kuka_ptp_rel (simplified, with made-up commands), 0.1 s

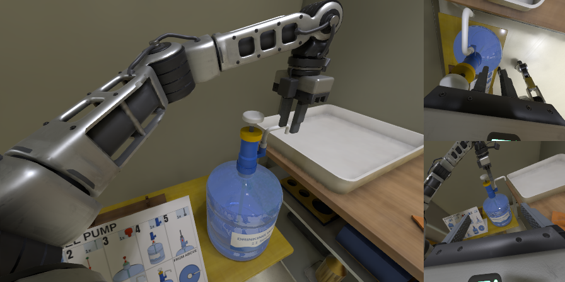R joints -13 68 53 138 -58 63 -7, 321 -217 1154, 52 79 -33, 81 -58 -11, 110. L joints 107 17 -87 62 -79 105 15, 532 106 1077, -1 0 -100, -53 -85 1, 26. Torso joints 372. Base. Head 34 32. Camera 114 51 1266, 70 48 -53, 57 -82 0

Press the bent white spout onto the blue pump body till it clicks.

R: PTP_REL {A1 -0.03, A2 0.02, A3 -0.07, A4 0.03, A5 -0.05, A6 -0.07, A7 -0.01}
L: PTP_REL {A1 0.77, A2 0.50, A3 -0.04, A4 3.81, A5 1.50, A6 -0.40, A7 3.47}
